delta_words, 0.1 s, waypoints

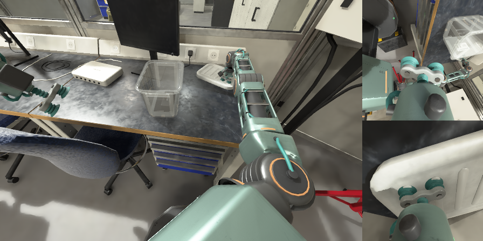R 308 531 808, 4 97 24, -79 -12 61, 0. L -285 212 239, 47 85 22, 24 -37 90, 40. Camera 545, 0 76 65, 100 0 0

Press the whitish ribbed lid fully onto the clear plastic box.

R left 2 up 28 away 1 tipaway 0 L away 1 tipaway 0
